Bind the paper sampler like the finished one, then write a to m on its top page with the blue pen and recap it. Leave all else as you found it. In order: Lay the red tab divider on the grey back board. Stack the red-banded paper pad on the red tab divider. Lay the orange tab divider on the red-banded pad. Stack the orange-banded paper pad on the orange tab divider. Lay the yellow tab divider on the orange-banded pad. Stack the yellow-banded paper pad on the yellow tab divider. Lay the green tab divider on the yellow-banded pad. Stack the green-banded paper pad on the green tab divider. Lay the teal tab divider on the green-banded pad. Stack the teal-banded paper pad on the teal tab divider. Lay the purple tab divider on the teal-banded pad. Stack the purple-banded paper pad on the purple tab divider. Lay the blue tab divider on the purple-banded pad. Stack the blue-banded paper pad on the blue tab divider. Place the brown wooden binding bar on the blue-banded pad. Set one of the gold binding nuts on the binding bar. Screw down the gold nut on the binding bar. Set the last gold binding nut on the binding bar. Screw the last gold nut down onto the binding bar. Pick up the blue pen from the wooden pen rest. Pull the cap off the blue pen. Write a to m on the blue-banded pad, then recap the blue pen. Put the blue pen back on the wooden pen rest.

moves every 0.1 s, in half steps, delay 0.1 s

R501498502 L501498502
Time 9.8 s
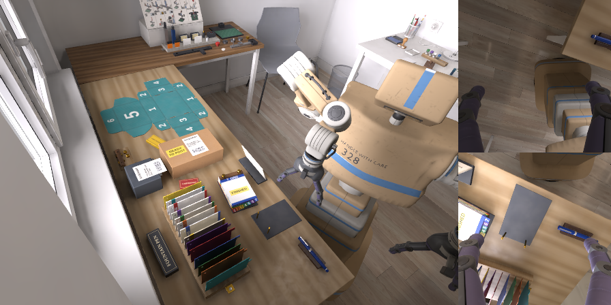C546 R572683383500600500579500438126t500426646i500574647e561605438 L641676318500600500422500562126t500575646i500426647e694602340

R501494502 L501494502
R501482504e492500492 L501482504e495490497
R503468503e486494487 L503468503e495478497
R501458504e490482486 L503458503e493468498
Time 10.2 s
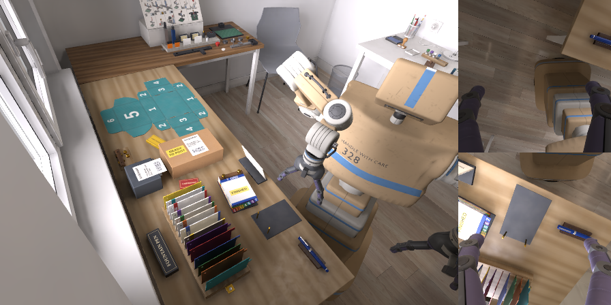C546 R573680383500600500579500438126t500426646i500574647e560605438 L641673318500600500422500562126t500575646i500426647e694601340

R501452502e495476489 L501450504498500501500e490464503
R501446502e499472490 L501446502e489460505
R501450504e502468491 L501450502e489462505
R502456501e503466495 L501454502e490462503
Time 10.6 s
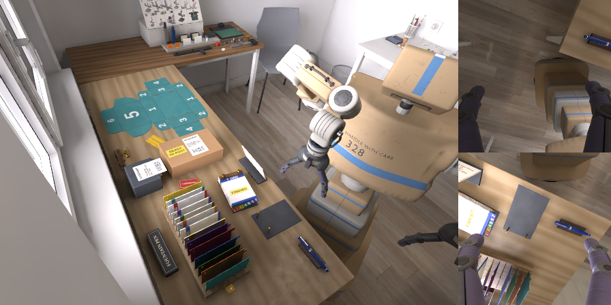C546 R572670383500600500579500438126t500426646i500574647e559599436 L641663318500600499422500562126t500575646i500426647e694593340

R502458501e505464496 L501458504e492464502
R501462502e503464497 L501462502e492466500
R501458502e504462499 L501458502e490464501
R501456502e506460498 L501456502e492464500
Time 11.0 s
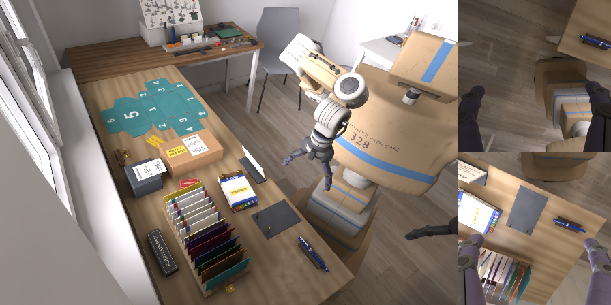C546 R573660383500600500579500438126t500426646i500574647e560589436 L641652318500600499422500562126t500575646i500426647e693582341

R501458504e506462498 L501458504e492464500
R501458502e503462497 L501458502e492464502
R501460502e503464497 L501460502e492464500
R501462502e503464497 L501460502e491466498
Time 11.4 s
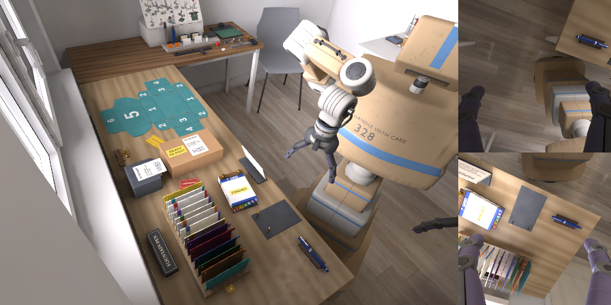C546 R572652383500600500579500438126t500426646i500574647e560582436 L641645318500600499422500562126t500575646i500426647e692576341

R501466502e501464496 L501466504502500499500e492470494
R501476502e499472496 L503476503e493476491
Re499488496 Le494492493
hold
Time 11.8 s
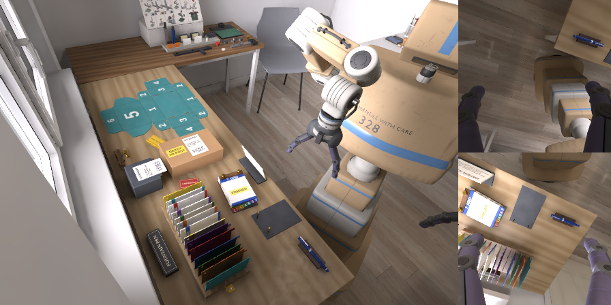C546 R572646383500600500579500438126t500426646i500574647e560574436 L641639318500600500422500562126t500575646i500426647e692569340

hold
R503494503
hold
hold
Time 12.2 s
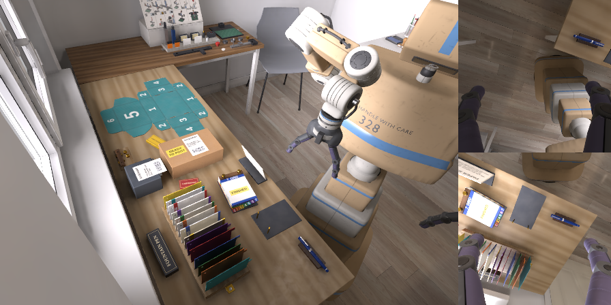C546 R572646383500600500579500438126t500426646i500574647e560574436 L641639318500600500422500562126t500575646i500426647e692569340

B505498497
B514495492
B523491486
B530488482
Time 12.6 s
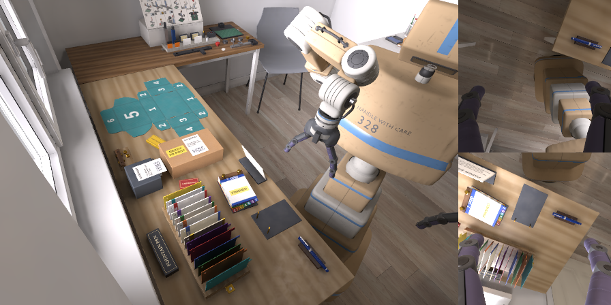C546 R569646382500600500578500437126t500426646i500574647e558574435 L637639317500600500423500563126t500575646i500426647e688569338

B535486480
B537485478
L501496504 B534486479
B529488482
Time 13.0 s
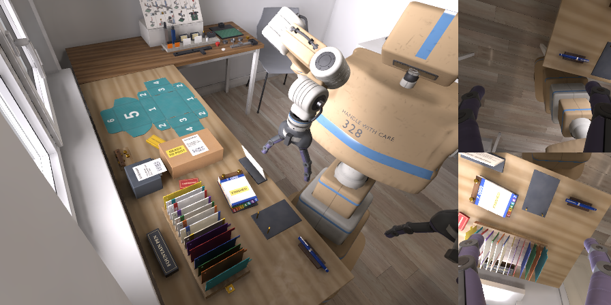C546 R550647380500600500574500432126t500426646i500574647e544574434 L614639310500600500427500568126t500575646i500426647e669569329

B523491486
B513495492
hold
hold
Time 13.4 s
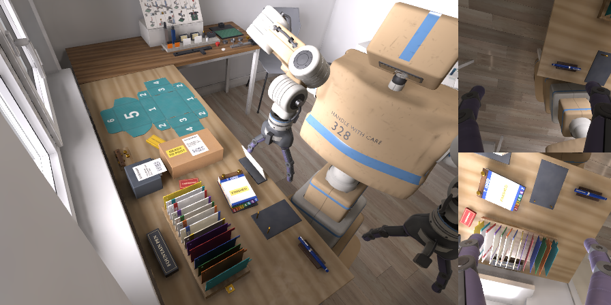C546 R540646380500600500571500430126t500426646i500574647e535574434 L601639308500600500429500571126t500575646i500426647e655569324

hold
hold
hold
hold
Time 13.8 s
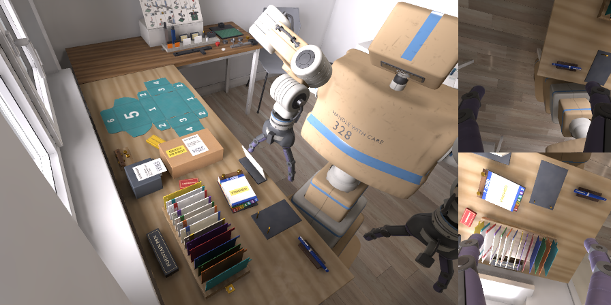C546 R541646380500600500571500430126t500426646i500574647e535574434 L602639308500600500429500571126t500575646i500426647e655569324

hold
hold
hold
hold
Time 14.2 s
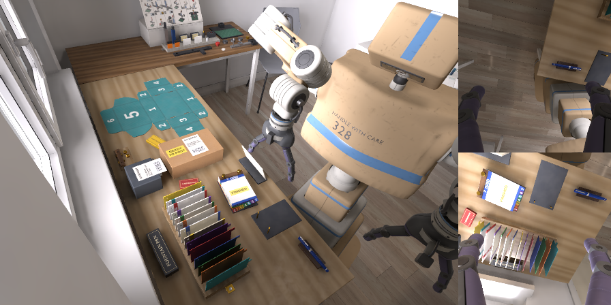C546 R541646380500600500571500430126t500426646i500574647e535574434 L602639308500600500429500571126t500575646i500426647e655569324

Lt500501500i500499500
Lt500507496i500493496
Lt500516490i500483491
Lt500523484i500476485
Lt500521484i500478485
hold
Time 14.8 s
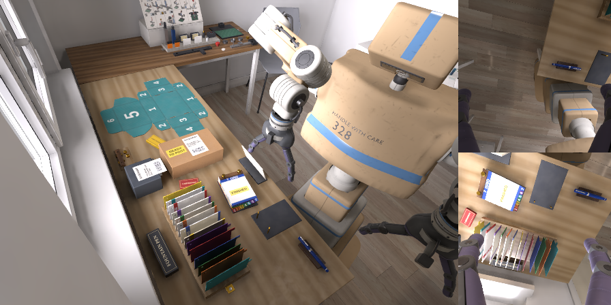C546 R541646380500600500571500430126t500426646i500574647e535574434 L602639308500600500429500571126t500593634i500408637e655569324

Lt500505495
hold
hold
R499508496498486501500t500509500i500491500e503500497 L496504507507490502500t500490508i500511507
R495520489496470501500t500512500i500488500e506496498 L489510513514478504500t500497502i500504504e496508493
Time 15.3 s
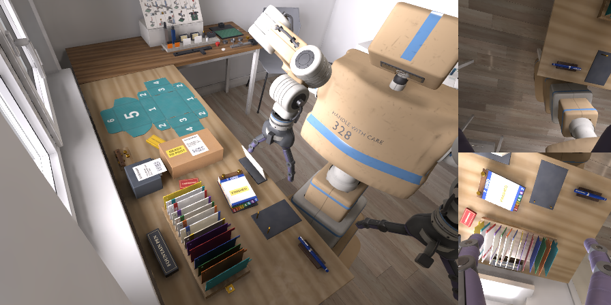C546 R541646380500600500571500430126t500426646i500574647e535574434 L602639308500600500429500571126t500602627i500398629e655569324

R491528484495456504500t500511500i500489500e508496498 L483518519522468506500t500490506i500516510e501510487
R488534480493444506500t500508499i500490499e502502493 L478524527531458506500t500494504i500503501e508520475
R486536481495442505500t500506500i500489500e499510488 L476526527533454505500t500496504i500501499e506534463
R487536483496442507500t500506500i500489500e496516485 L475522528535454505500t500499502i500500499
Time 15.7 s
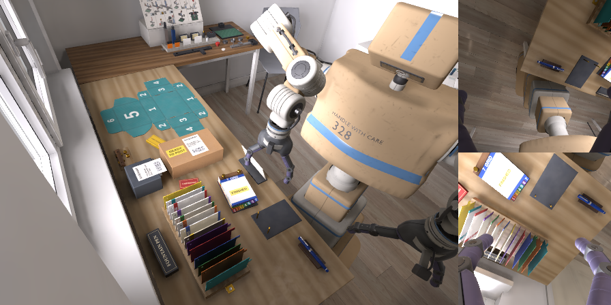C546 R539653376498600497590500455105t500439646i500560647e536573433 L598643312495599516415487551126t500592633i500410637e656572320

R488534487499440511500t500506500i500488500e497516482 L474522526536454502500t500498501i500511506
R487534489499442513500t500507500i500489500 L474520526537454498500t500490505i500525511
R487532489502444514500t500507500i500489500 L476518525536456496500t500499501i500499500
R485530492504442513500t500508500i500488500 L476518525538456496500i500492496
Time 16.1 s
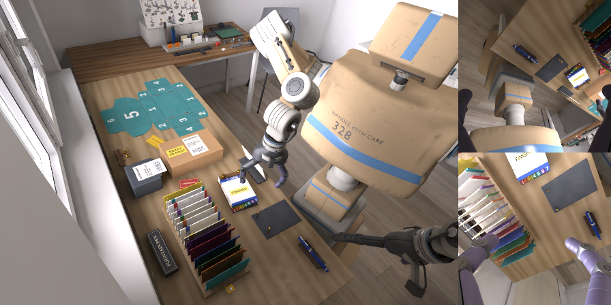C546 R536661372493600494600507499084t500446646i500547647e536576430 L592648318484591538403478514126t500588636i500418640e657582311

R488528493504442515500t500508500i500488500 L475516523538456494500t500505498
R487530491504442515500t500508500i500488500 L475516522539458491500
R485530492504442515500t500508500i500488500 L475514522540460489500
R485528492506444515500t500508500i500488500 L475514522542460486500
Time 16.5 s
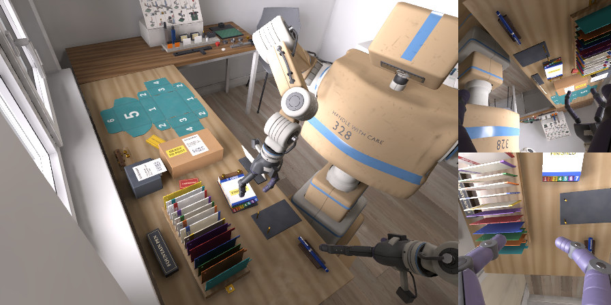C546 R532668369485599493589517542061t500456646i500533647e538578426 L586652323474579555404485476126t500590636i500411637e659595303

R487528491506444515500t500512500i500487500 L474512520542462486500
R487530491506442515500t500512500i500487500e499522482 L476510517542462486500
R487530491509442516500t500512500i500492500e493528481 L478510517541464484500
R487528491509444516500t500512500i500494500e489532482 L478510517543466484500
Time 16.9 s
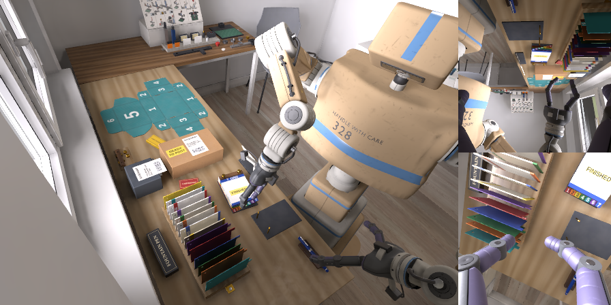C546 R528676366477597490556522580030t500470646i500517647e538582422 L579655327461560570417510445126t500591636i500410637e661612298

R487528491509444518500t500513500i500496500e493530483 L475510515545466481500
R487530491509444518500i500498500e491532484 L477508515545466481500
R487528491511444518500t500507497i500487495e496526485 L477506513545468481500
R487526489511444518500t500504500i500499500e501522483 L478506512545470481500
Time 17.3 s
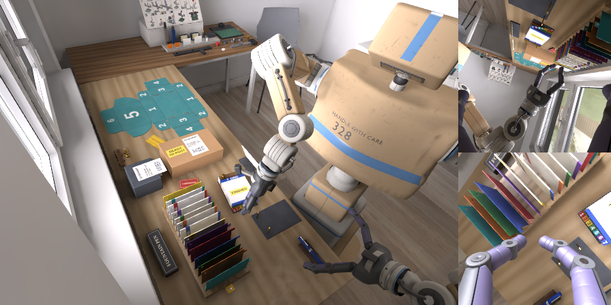C546 R526682364470594486520521596013t500483646i500513647e537587419 L574657329451544575434537435126t500591636i500410637e663624297

R489528489512444520500t500506498i500492497e496530485 L478508512547472481500
R491528490512446520500t500510496i500488494e490536486 L478506510547472481500
R491528490512446520500t500500501i500504501e485542490 L478506510548472480500
R491528490512448520500e481546493 L480506510549474482500
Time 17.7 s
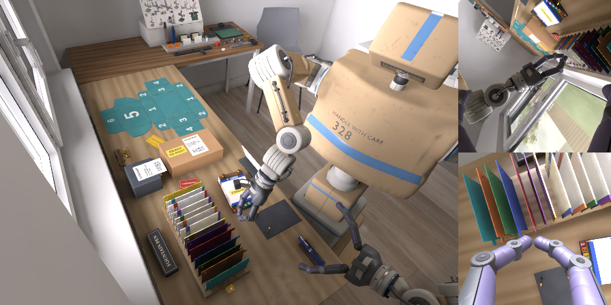C546 R523689361464591481477511597000t500490644i500505644e536592416 L568659331440526576456568441126t500591636i500410637e666638299

R488530493511462516500e483548492 L481506507551476482500
R486528494505480509500e492536492 L481504505549478482500
R493518496501492504500e496522495 L481504505549478482500
L483504505551478484500
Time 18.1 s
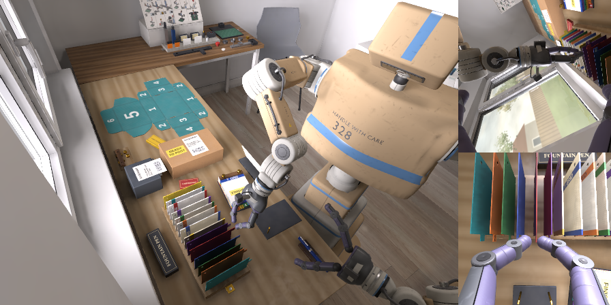C546 R520696358460589477450500587007t500488646i500511646e533601415 L564660332429508570476591465126t500591636i500410637e669652303

L485506504553480483500
L485506504551480484500
L485504504552480485500
L486504502553482487500
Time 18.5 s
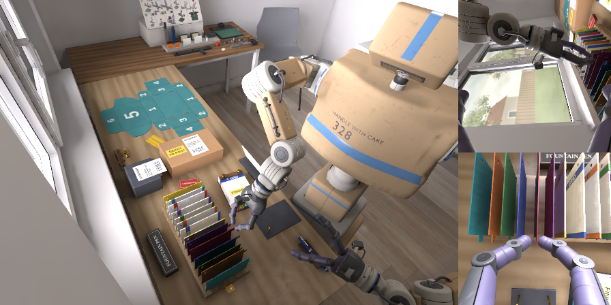C546 R520696358460589477449500586008t500488646i500512646e533602415 L560661332419493558492600501126t500591636i500410637e671665310

L488506501554484487500
L488506501555484489500
L488504501555484489500
L490504501553484489500
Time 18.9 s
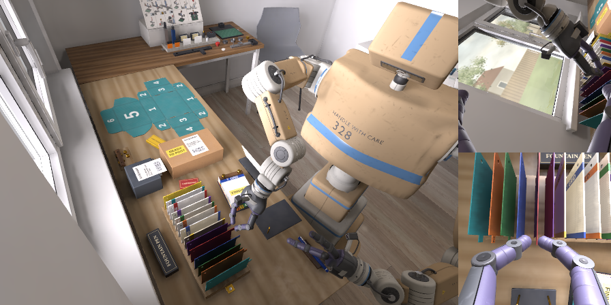C546 R520696358460589477449500586008t500488646i500512646e533602415 L556663331411480542499591541126t500591636i500410637e673677321

L489506499554484491500
L491506498556486493500
L493506498556486493500
L493506498557486495500
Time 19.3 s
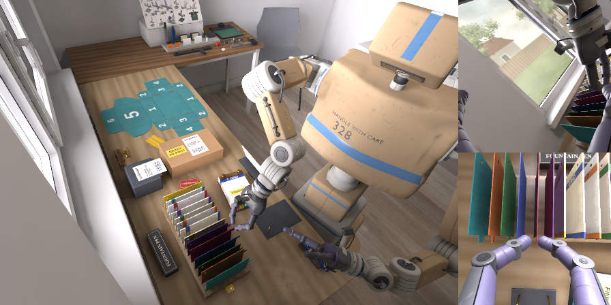C546 R520696358460589477449500586008t500488646i500512646e533602415 L554664329406474522498567574126t500591636i500410637e673686334

L493506498557486495500
L495508497557486495500
L497506497555486497500e490518561
L497508497557486497500
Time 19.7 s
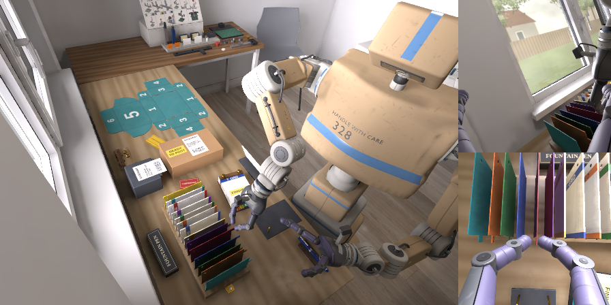C546 R520696358460589477449500586008t500488646i500512646e533602415 L552666328404473500492530595126t500591636i500410637e672692348

L497506497555486497500
L499508496556486499500
L499508498556486501500
L499508498556488501500
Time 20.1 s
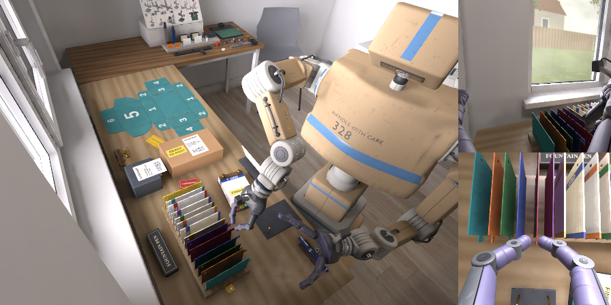C546 R520696358460589477449500586008t500488646i500512646e533602415 L552669326404479480482488598126t500591636i500410637e670694363

L501508496556488501500
L503508495554486501500e483496536
L503508497556486501500e493498512
L505508496555486503500e492498500
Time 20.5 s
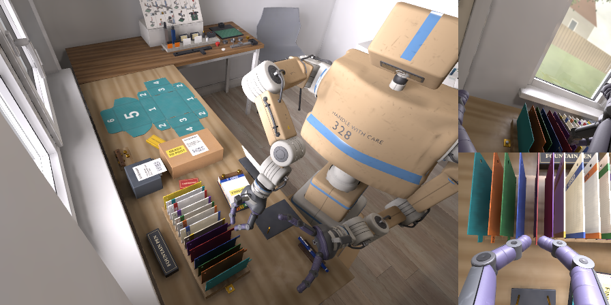C546 R520696358460589476449500586008t500488646i500512646e533602415 L552671324407490464474449582126t500591636i500410637e665694375

L503506497542490503500e491498496
L503502497530492502500e492498494
L502500499516496500500
hold
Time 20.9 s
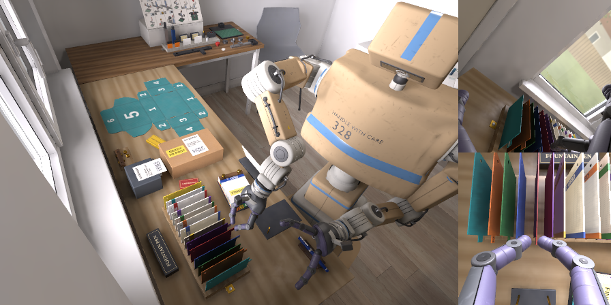C546 R520696358460589476449500586008t500488646i500512646e533602415 L552674323411502455470423557126t500591636i500410637e664693374

L502496501500498500500
hold
hold
hold
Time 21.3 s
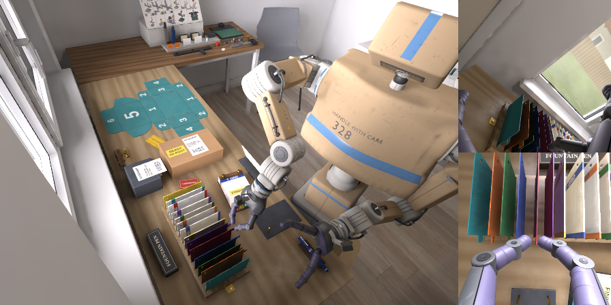C546 R520696358460589476449500586008t500488646i500512646e533602415 L552674323411503454469423556126t500591636i500410637e664693375

hold
R501496504
R503494503 L502494501
hold
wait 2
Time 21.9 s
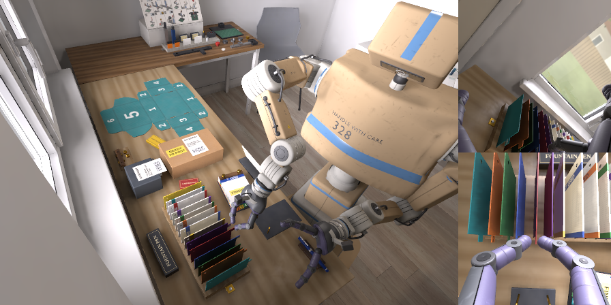C546 R520696358460589476449500586008t500488646i500512646e533602415 L553673323411503454469423556126t500591636i500410637e664693375

R496506499
R491516496e491528498
R486524494499498502500e487538499
R486528494
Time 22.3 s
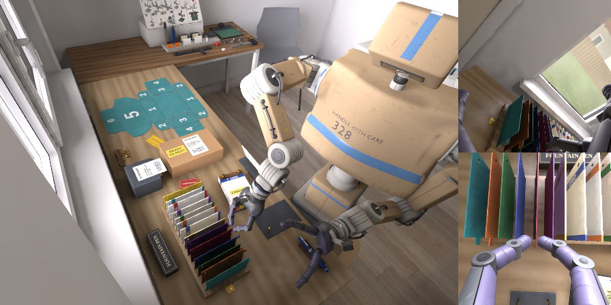C546 R518700357460588476449500586008t500488646i500512646e531606415 L553673323411503454469423556126t500591636i500410637e664693375

R488522495
R495514497t500506500i500496500
hold
R500498500t500506500i500495500
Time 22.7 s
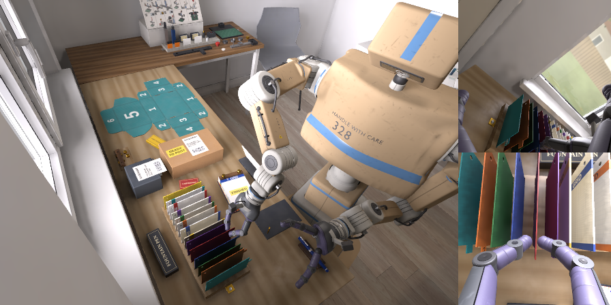C546 R516704356459588476449500586003t500490646i500510646e531609414 L553673323411503454469423556126t500591636i500410637e664693375

Rt500504499i500495500
R501498502t500506497i500492497
Rt500516491i500477487
Rt500525484i500465475
Rt500527482i500462471
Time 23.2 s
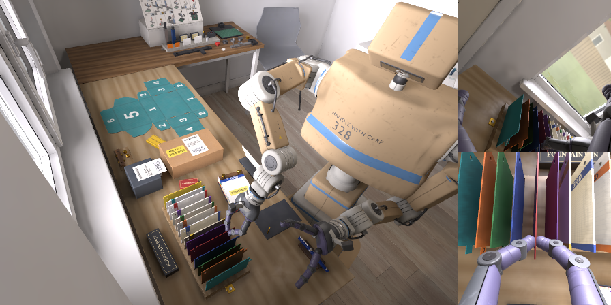C546 R516704356459588476449500586000t500495645i500507646e531610414 L553673323411503454469423556126t500591636i500410637e664693375

Ri500462472
hold
R502494501
R502484501
R502468501
R507438504
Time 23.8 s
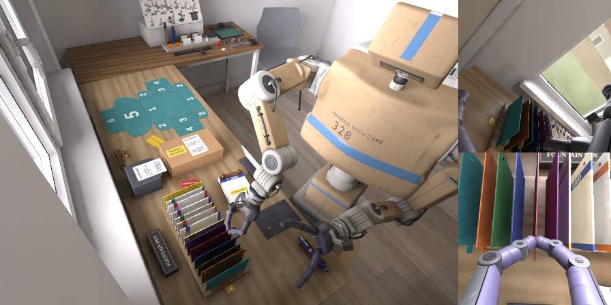C546 R516702356459588476449500586000t500495645i500507646e531609414 L553673323411503454469423556126t500591636i500410637e664693375

R513412509
R518392512
R520388511
R516414506497500497500
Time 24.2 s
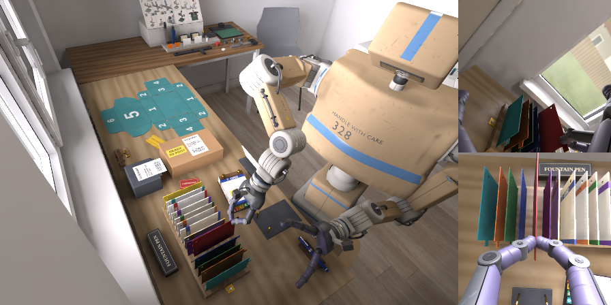C546 R518685357459588475448500586000t500495645i500507646e531597418 L553673323411503454469423556126t500591636i500410637e664693375

R512452497492500492500
R511478478475494478500 L501498502
R515490463457490464500
R519502464448492456500
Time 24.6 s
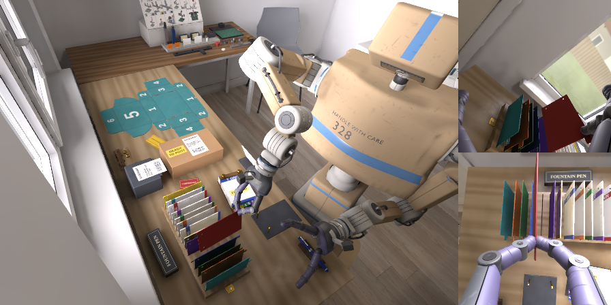C546 R522673355467588466447513584000t500495645i500507646e528591426 L553673323411503454469423556126t500591636i500410637e664693375

R528514467447494450500
R542532472451498445500
R556550476456500440500e454612559
R575564477462502438500
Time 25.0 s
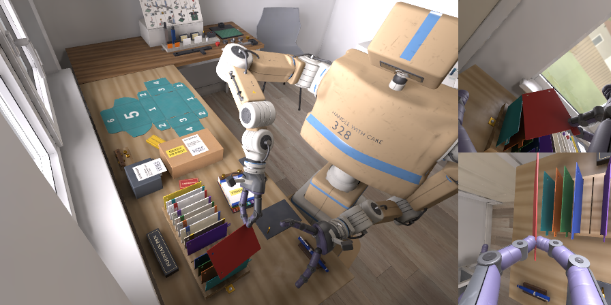C546 R529676347499576435458558569000t500495645i500507646e512606442 L552673323411503454469423556126t500591636i500410637e664693375

R588574480470502436500
R592576489473504433500
R585572501474506430500
R553550518479512431500
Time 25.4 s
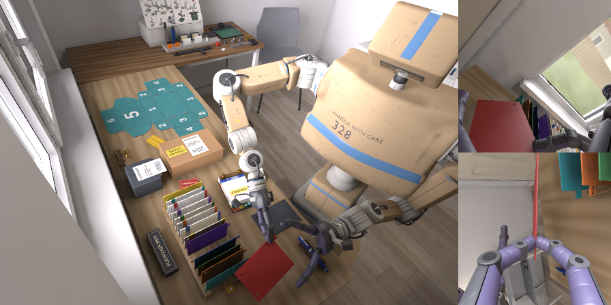C546 R549693342532549419500586552000t500495645i500507646e511640449 L552673323411503454469423556126t500591636i500410637e664693375

R521530531481516431500
R496506530487520431500
R482490526493522429500
R476480519498520432500
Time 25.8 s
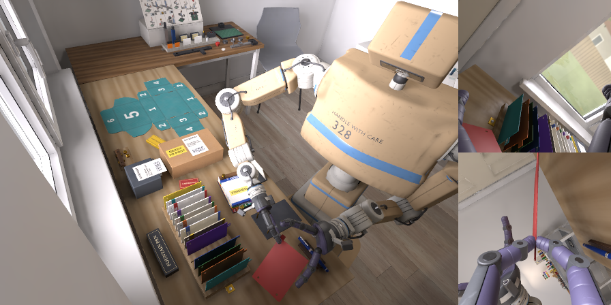C546 R552696347538521410550577539000t500495645i500507646e515656461 L552673323411503454469423556126t500591636i500410637e664693375

R473474514502520431500
R472470512503520429500
R469468509502520431500e511520524
R467462501502522431500
